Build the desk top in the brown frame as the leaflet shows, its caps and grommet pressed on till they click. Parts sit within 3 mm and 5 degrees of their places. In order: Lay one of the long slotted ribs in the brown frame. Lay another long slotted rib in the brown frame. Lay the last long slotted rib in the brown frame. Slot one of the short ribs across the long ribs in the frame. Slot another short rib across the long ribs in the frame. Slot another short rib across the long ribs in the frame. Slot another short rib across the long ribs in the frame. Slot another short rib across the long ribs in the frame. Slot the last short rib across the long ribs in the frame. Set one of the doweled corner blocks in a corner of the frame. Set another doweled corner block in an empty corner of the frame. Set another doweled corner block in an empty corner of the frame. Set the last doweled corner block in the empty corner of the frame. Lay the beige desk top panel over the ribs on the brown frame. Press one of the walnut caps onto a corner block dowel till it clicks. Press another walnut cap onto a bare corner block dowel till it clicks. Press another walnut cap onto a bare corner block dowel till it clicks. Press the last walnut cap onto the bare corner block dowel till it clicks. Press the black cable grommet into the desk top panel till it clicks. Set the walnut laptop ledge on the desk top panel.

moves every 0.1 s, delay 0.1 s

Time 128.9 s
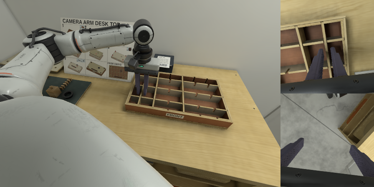C546 R611576218500600500472500596128e606528145 L499600348500600499402500521020e425542338 E541546

L466479500500490500500
L448493501500485500500
L438499501500483500500
L436500500500482501500
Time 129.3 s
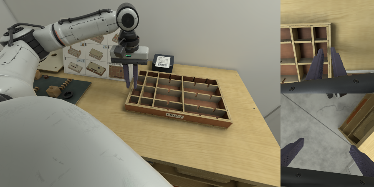C546 R611576218500600500471500596128e606528145 L482593349500600499400500503020e407538329 E541546

L436500500499481501500
L436500501499481501500
L436499501500482501500
L436499500500482501500e465491452
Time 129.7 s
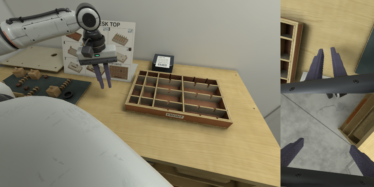C546 R611576218500600500472500596128e606528145 L453592349500600499403500474020e387532310 E541546

L435500500500481500500e473493453
L436500502500481500500
L435500501500481501500
L436499501500481501500
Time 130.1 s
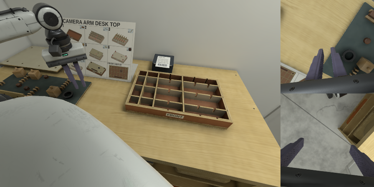C546 R611576218500600500472500596128e606528145 L425592349501600499415500448020e376529290 E541546

L436499501500482501500
L436500501500482501500e494498474
L436500500500481501500e496500480
L436499501500481501500e498498487
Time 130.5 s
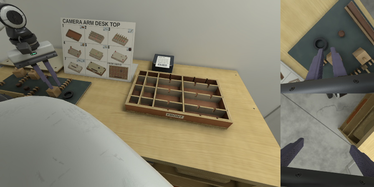C546 R611576218500600500472500596128e606528145 L396592350501600499433500426020e373527278 E541546

L436499501500482501500e499498493
L436500501500482501500e500499497
L436500501500481501500e500502503
L438500502500482501500e502500509
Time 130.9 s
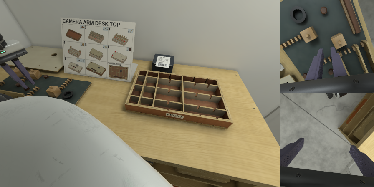C546 R611576218500600500472500596128e606527145 L367591350501600499457499410020e373527276 E541546

L444502502501483501500e502500513
L454505502500486502500e503503515
L472511501500492502500e502503510
L489516502e500507505
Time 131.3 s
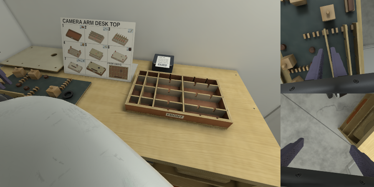C546 R611576218500600500472500596128e606528145 L345593350501600499479499402020e374528282 E541546

L498510502e500504500
hold
hold
hold
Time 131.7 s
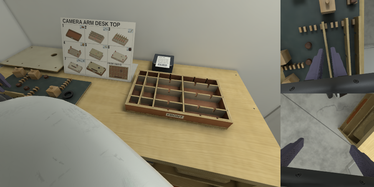C546 R611576218500600500472500596128e606528145 L343597350500600499480499402020e374529282 E541546

L500501500
hold
Re500496499 L500501500e500497500
L500505501
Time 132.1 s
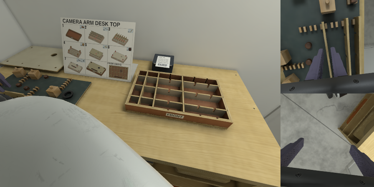C546 R611576218500600500472500596128e606528145 L343597350500600499480499402020e374529282 E541546

L501511501501500500500
L500516501
L500516500
L500515500
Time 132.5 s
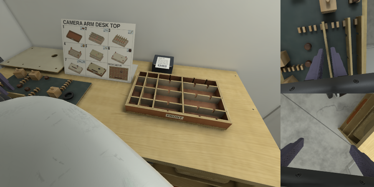C546 R611578218500600500472500596128e606529145 L343604350500600500480500402020e374532282 E541546

L500512500
L500506500
hold
hold
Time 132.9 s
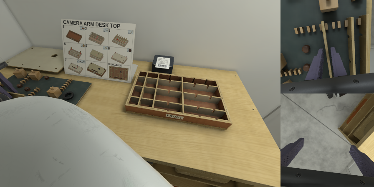C546 R611578218500600500472500596128e606529145 L343608350500600500480500402020e374533282 E541546

L500500500500500500480
hold
hold
hold
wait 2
